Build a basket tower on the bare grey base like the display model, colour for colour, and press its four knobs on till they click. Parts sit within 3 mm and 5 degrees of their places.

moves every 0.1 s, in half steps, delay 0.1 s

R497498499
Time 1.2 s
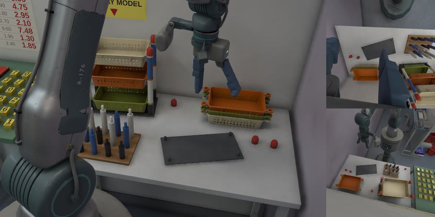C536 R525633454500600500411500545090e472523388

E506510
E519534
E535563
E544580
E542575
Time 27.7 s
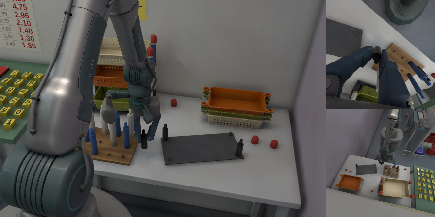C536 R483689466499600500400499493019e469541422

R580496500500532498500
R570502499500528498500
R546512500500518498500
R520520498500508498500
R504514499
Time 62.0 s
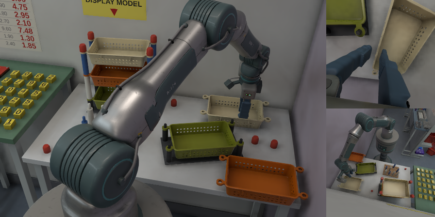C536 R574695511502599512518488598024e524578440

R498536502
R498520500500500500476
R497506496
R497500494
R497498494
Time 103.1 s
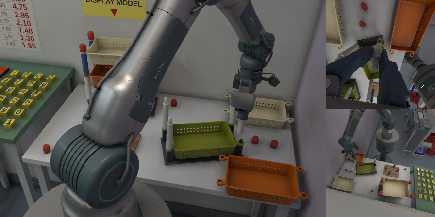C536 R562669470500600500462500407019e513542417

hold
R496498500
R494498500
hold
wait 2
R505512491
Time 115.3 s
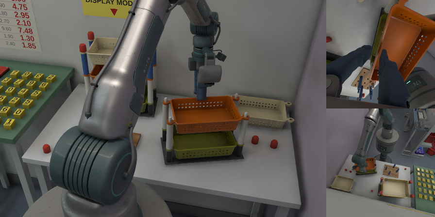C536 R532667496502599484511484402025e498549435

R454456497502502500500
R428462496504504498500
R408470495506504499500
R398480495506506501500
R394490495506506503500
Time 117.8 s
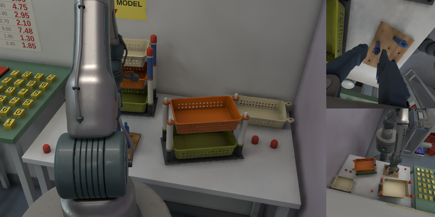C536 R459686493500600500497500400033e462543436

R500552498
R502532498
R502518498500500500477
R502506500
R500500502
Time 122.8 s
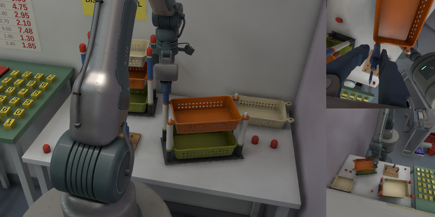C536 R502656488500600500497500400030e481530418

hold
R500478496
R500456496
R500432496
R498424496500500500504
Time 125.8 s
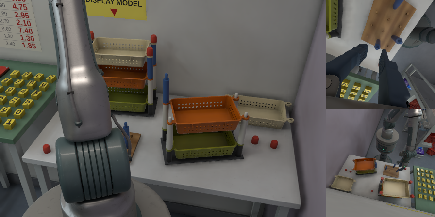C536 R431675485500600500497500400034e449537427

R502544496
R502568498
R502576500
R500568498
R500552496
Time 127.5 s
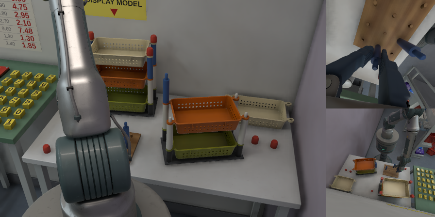C536 R431697486500600500497500400019e445550440

R516428491500502500500
R533414485
R553410480500504500500
R569414475
R579420472
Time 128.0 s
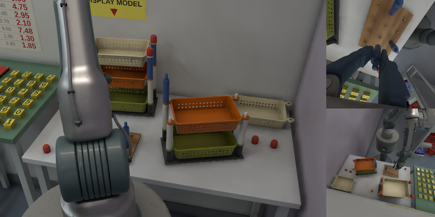C536 R440677483500600501494501400019e451538429

R584426469498504498500
R588432469
R592436467500504498500
R594440467
R595442466500504498500
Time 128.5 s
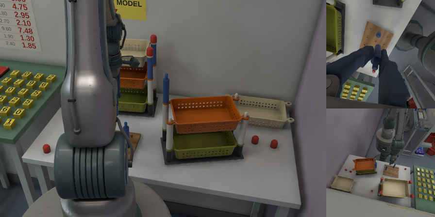C536 R463659475500600501492501400019e464526411

R597446465498504498500
R599450466
R601454465500502498500
R599458465500504498500
R591468466
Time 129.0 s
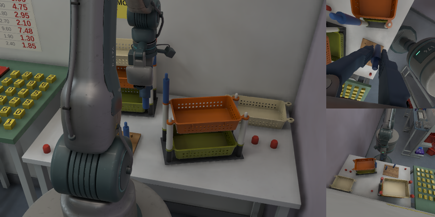C536 R488646467499600501489501401019e472520397

R575480473
R548500484
R523514493500502498500
R508514497
hold
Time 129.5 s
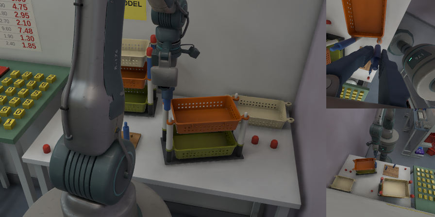C536 R502645462500600500487500401019e476519393

hold
hold
R507514495
R515528494
R511528494
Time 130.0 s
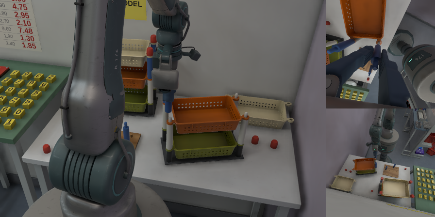C536 R503647462500600501487501401019e477520394

R504522497
R500520498
R500520498
R500520498
R500520498
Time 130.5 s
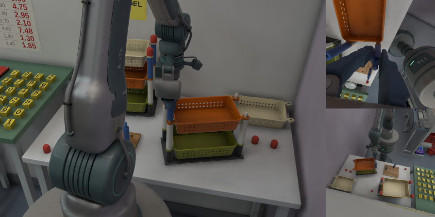C536 R505654462500600500487500401019e479521399

R498514498
hold
hold
hold
hold
hold
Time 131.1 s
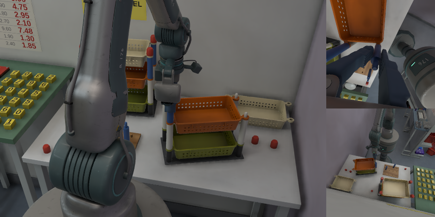C536 R504656462500600501487501401019e480522401

R499500496500500500510
hold
hold
hold
R497496496
hold
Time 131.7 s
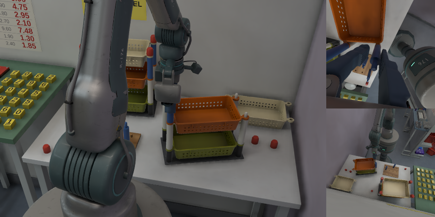C536 R504656461500600500487501401030e480522401

hold
hold
R499478496
R499458496
R499436494
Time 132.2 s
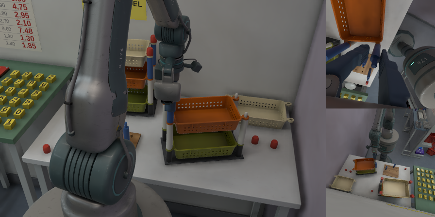C536 R504653461500600501487501401030e479522399

R499428496500500500504
R494436499
R484456502
R462482505
R440500506
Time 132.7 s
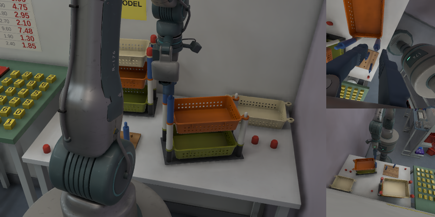C536 R502639461500600501487501401034e475518389

R418516509
R407524510
R401532511
R403536511
R404538509
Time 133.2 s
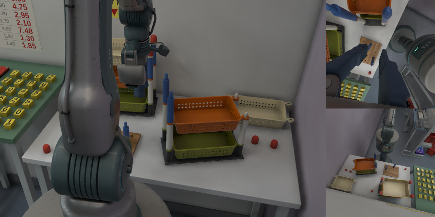C536 R479645464501600500487500401034e470518392

R406540508
R407546511
R409550510
R413554510
R418558509
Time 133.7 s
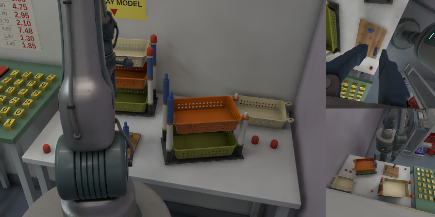C536 R455657467501600500487500401034e463522402

R430564507
R446566505
R470556502
R490542499
R499520496500500502500
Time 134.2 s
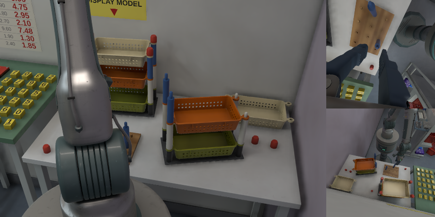C536 R440673469501600500487500401034e453529417

hold
hold
hold
R502522498
R502546498
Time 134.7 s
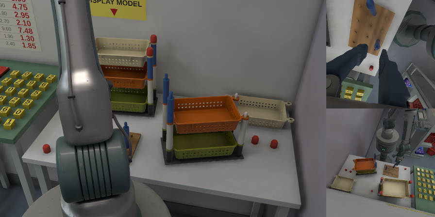C536 R440675469500600500487500401034e453531419

R500568500
R500574500
R502568498
R501554496
R501534496
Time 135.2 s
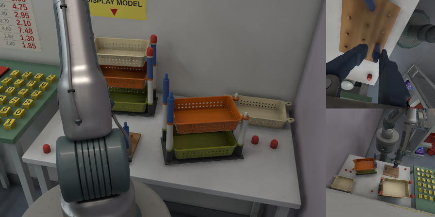C536 R440694469500600500487500401034e450540432

R500516498500500500477
R500504502
hold
R502498500
hold
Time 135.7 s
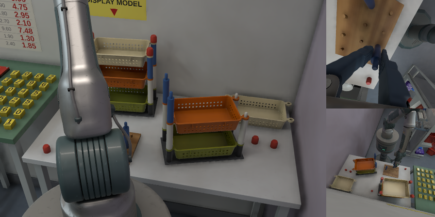C536 R440697470500600500487500401020e449544436

hold
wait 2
R502478498
R502456498502502500500
R504430497500510500500
R510412497500518500500
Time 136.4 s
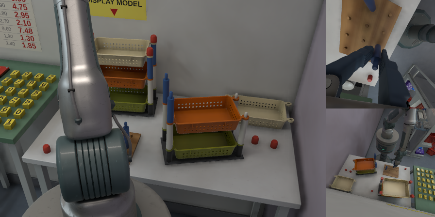C536 R441692470500600500486500401019e450541433

R520400499500524500500
R530396498500528500500
R541398498500530500500
R552402498500530500500
R564410499498532501500
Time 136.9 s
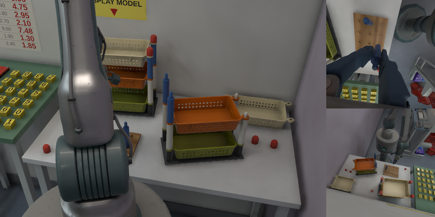C536 R448666470500600501463501407019e457527414

R572418499497532499500
R580426502499534498500
R587430502501534497500
R592438500500534500500
R597446500500536500500
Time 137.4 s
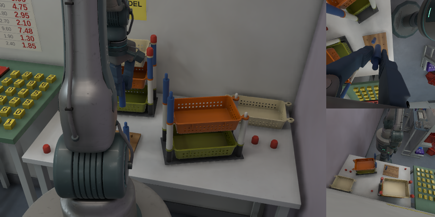C536 R468645470499600500436500423019e466520398

R600454501499536499500
R603458500500536497500
R605464500500536497500
R606468499500536497500
R608474502499536497500
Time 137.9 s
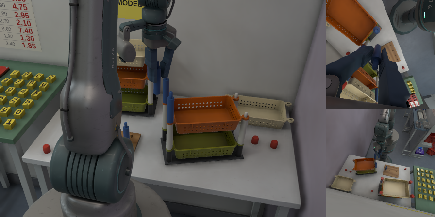C536 R495634471499600500414499449019e473519393

R608480502499536497500
R609486502499534497500
R609490501501534498500
R611494501501534498500
R611498501500532498500
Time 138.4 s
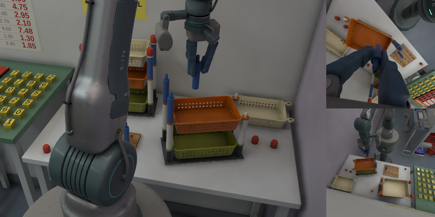C536 R524630472499600500402499479019e482521397

R609506501500532498500
R606512503500532498500
R604522502500530498500
R600532502500528498500
R582542501500524498500
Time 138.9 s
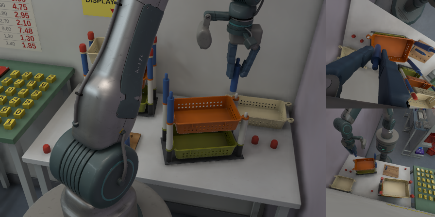C536 R553633473499600500400499508019e497528405

R561548501500520498500
R533546501502512498500
R512538500502506498500
R500520500
hold
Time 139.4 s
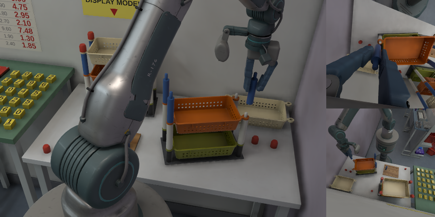C536 R565645473500600500402499521019e507535411

hold
R498498498
hold
hold
R496498499
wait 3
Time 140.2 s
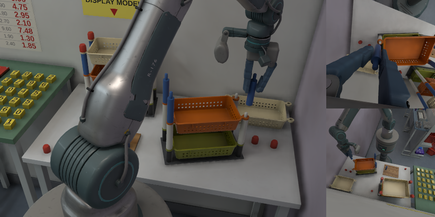C536 R564645474500600500402500521019e508536411

R490512492
R487528486
R489530488
R495522495
R498518498
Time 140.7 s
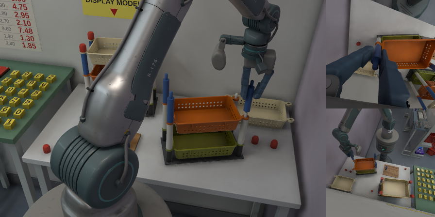C536 R563650472500600500402500521019e508536411

R498520498
R498522498
R496520499
R496512501
hold
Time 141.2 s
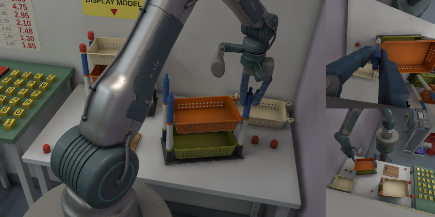C536 R563656472500600500402500521019e510538413

R498502498
hold
R498502498500500500510
R496500499
R496496501
hold
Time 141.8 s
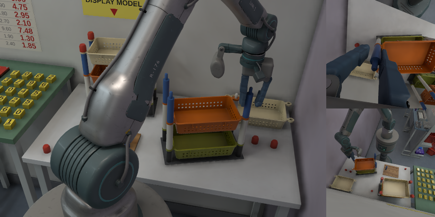C536 R563657472500600500402500521029e510538414

R496494499
hold
hold
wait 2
R496478499
R496454499
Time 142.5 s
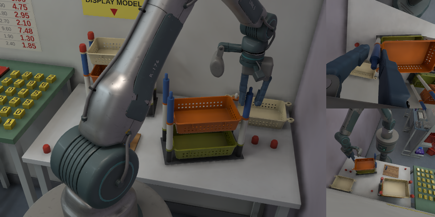C536 R562656472500600500402500521029e509538413

R496430499
R495418497500502500504
R488424501500506500500
R478436501500510500500
R450448506500516500500
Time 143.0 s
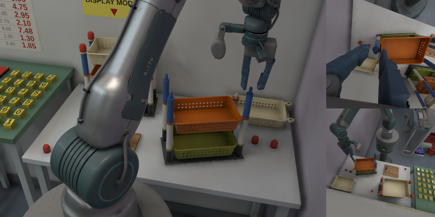C536 R561639472500600500403500523033e504532408

R424456509500522500500
R403466510500528500500
R394476511500532500500
R391488513499534503500
R391496513499534503500
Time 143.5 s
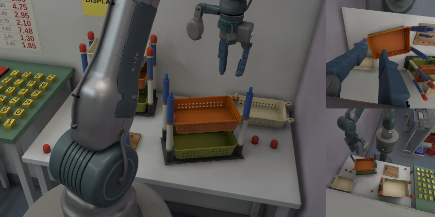C536 R541629474501600500410501543034e491525403

R392504513501536502500
R391508512501536502500
R391514512501536502500
R393520511501538502500
R395528511501538501500
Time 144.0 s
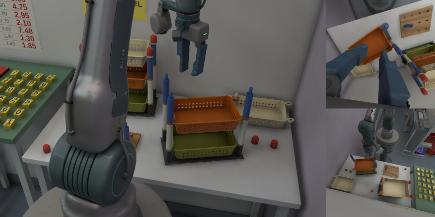C536 R513631478501600500429500570034e480522400

R399536510500538503500
R402544511499536502500
R407552512499536502500
R413562509502536501500
R421570507502534501500
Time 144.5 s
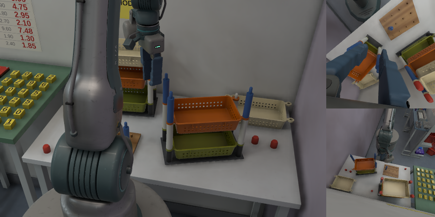C536 R486642481501600499457501590033e473523405

R433580506501534503500
R446588506501532503500
R462590503501528502500
R478586500502524500500
R490568499502518500500
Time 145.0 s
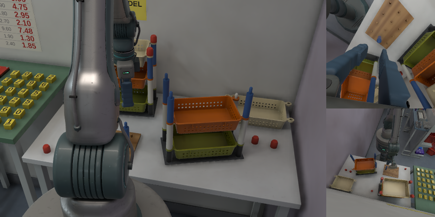C536 R469664483500600499486501599033e468530419

R496546498502510500500
R500522498
hold
hold
hold
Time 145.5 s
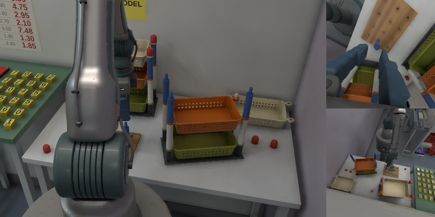C536 R468675484501600500495500600033e467534426

hold
hold
R504496496
hold
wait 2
R500522498
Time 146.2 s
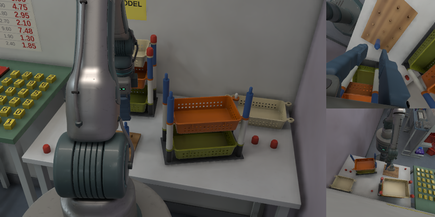C536 R468675483500600500495500600033e467534426

R500546498
R500568498
R500576498
R500570496
R500552496
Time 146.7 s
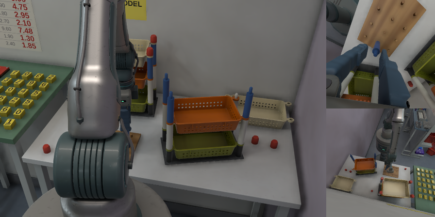C536 R468688484500600500495500600033e467542435

R500532496
R500516496500500502477
R502506496
R502500496
hold
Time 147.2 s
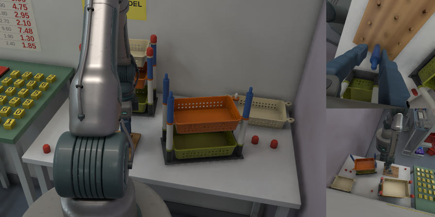C536 R468697483500600500495500600033e468547441

hold
hold
hold
hold
R500478496
R500456496
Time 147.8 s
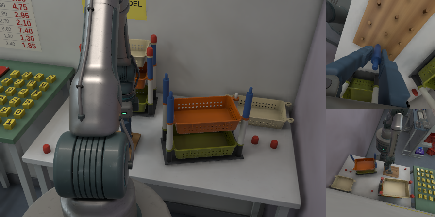C536 R468697483500600500495500600020e468547441

R502428496
R504410496
R514400495
R526398493
R544402492
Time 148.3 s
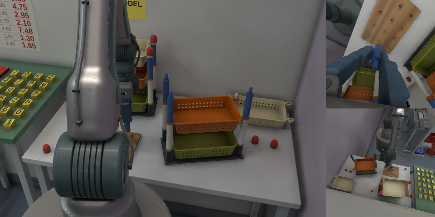C536 R470676482500600500495500600019e468536428

R559408491
R568416491
R576422494500500498500
R584428498
R588434498
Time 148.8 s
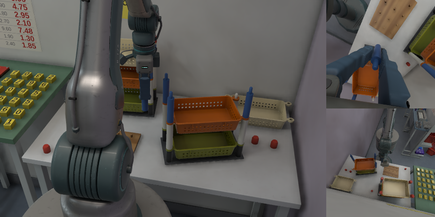C536 R487653481499600500495500600019e474526412

R592442502
R594448506
R598454511
R600458513
R599464517
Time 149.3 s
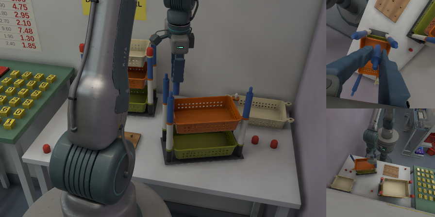C536 R512639483499600500495500600019e482525407

R599470521
R601474523
R603480525
R601488529
R601496531
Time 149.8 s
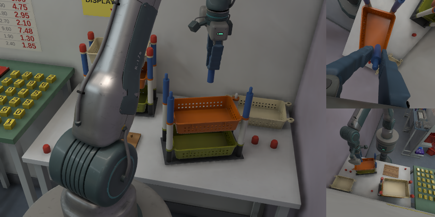C536 R540633490499600500495500600019e493531413

R597506533
R591518532
R571534525
R547544518
R522542509
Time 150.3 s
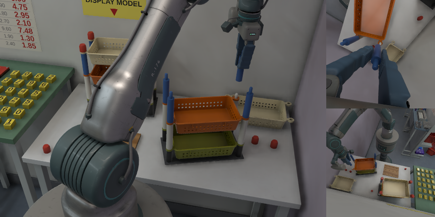C536 R563638499499600500495500600019e508545424

R506536502
R498520500
hold
hold
R498498498
hold
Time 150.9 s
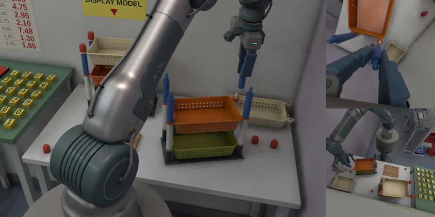C536 R565645500500600500495500600019e511549427

hold
R496498498
R494498498
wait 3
R488512503
R482526505
